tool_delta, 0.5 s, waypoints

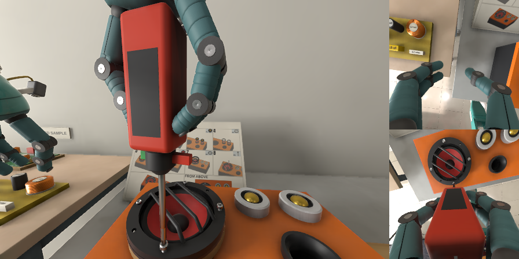R -33 5 122, 0 100 1, 96 0 -29, 35, tips 0 -26 145, 12 26 146, -12 27 146. L -297 93 218, -3 95 30, 100 4 -1, 40, tips 0 29 146, 12 -28 147, -12 -28 147. Base. Camera 292, 0 15 99, 100 0 0

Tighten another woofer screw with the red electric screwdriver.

R501500508499500500485t500533485i500473490m500473490 L501500500500500500501t500499500i500500500m500500500 B500500500
